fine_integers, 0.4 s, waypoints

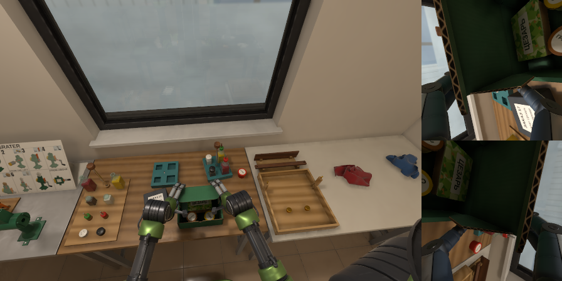R 511 -81 177, 79 33 -53, 45 28 85, 78, tips 0 -48 146, 12 48 147, -12 47 147. L 511 100 177, 79 -31 -53, -46 28 -84, 78, tips 0 48 146, 12 -48 147, -12 -48 147. Base. Camera 112 -8 971, 67 -7 -74, -10 -99 0
51054,-8139,17699,12073,19962,10482,7825,0,-4772,14580,1152,4786,14689,-1151,4740,14691,51084,9972,17663,-12177,19904,-10360,7847,0,4781,14578,1151,-4798,14682,-1152,-4756,14675,0,0,0

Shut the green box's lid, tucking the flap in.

47471,-8781,15199,10669,18035,12204,8001,0,-4989,14478,1151,4771,14690,-1151,4771,14690,47105,10375,15163,-10743,17972,-12079,8003,0,4981,14478,1151,-4757,14683,-1152,-4712,14674,-12,-6,-1
